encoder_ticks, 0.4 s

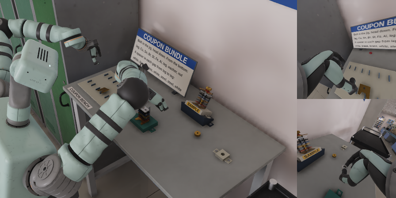R joints 141 34 -113 89 -122 111 -49, 606 -78 113, 43 3 -90, 8 -100 0, 3, tips 15 27 90, 15 49 92, 5 37 55. L joints 145 93 -116 120 -133 86 -90, 567 313 154, 29 -24 -93, -64 -77 0, 35, tips 13 -7 94, 12 -72 94, 6 -37 62. Torso joints 120. Base. Camera -45 -854 937, 48 63 -61, 80 -60 0
3652,2434,758,3058,656,3315,1492,3,15,27,90,15,49,92,5,37,55,3699,3106,726,3414,540,3028,1022,35,13,-7,94,12,-72,94,6,-37,62,120,0,0,2048

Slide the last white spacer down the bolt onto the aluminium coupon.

3676,2301,786,2978,708,3396,1518,0,15,29,90,16,46,91,5,37,57,3699,3105,726,3414,540,3028,1023,35,13,-7,94,12,-73,94,6,-36,61,120,0,0,2048
